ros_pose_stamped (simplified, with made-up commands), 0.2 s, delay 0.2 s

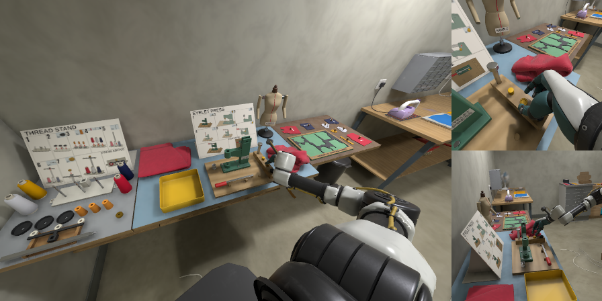R 420 -604 88, 54 6 -84, 10 -100 0, 16, tips 15 25 124, 15 69 125, 6 44 74, -10 40 66, -21 39 60. Base. Head -35 39. Camera 73 -55 676, 62 -44 -65, -57 -82 1
pose: {position: {x: 0.4204, y: -0.6043, z: 0.0881}, orientation: {x: -0.958, y: -0.047, z: -0.282, w: 0.015}}
gripper: {position: 0.0159}
thumb: {thumb_x: 0.0151, thumb_y: 0.0253, thumb_z: 0.1244}
index: {index_x: 0.0151, index_y: 0.0686, index_z: 0.1255}
middle: {middle_x: 0.0061, middle_y: 0.0438, middle_z: 0.0745}
ring: {ring_x: -0.0100, ring_y: 0.0400, ring_z: 0.0661}
little: {little_x: -0.0215, little_y: 0.0392, little_z: 0.0595}
base: {forward: 0.0000, left: 0.0000, turn_left: 0.000}
head: {pan: -0.612, tilt: 0.683}

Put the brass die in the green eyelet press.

pose: {position: {x: 0.4204, y: -0.6038, z: 0.0674}, orientation: {x: -0.957, y: -0.048, z: -0.285, w: 0.013}}
thumb: {thumb_x: 0.0150, thumb_y: 0.0256, thumb_z: 0.1244}
index: {index_x: 0.0148, index_y: 0.0690, index_z: 0.1255}
middle: {middle_x: 0.0060, middle_y: 0.0437, middle_z: 0.0745}
ring: {ring_x: -0.0100, ring_y: 0.0401, ring_z: 0.0657}
little: {little_x: -0.0213, little_y: 0.0392, little_z: 0.0595}
base: {forward: 0.0001, left: -0.0001, turn_left: 0.000}
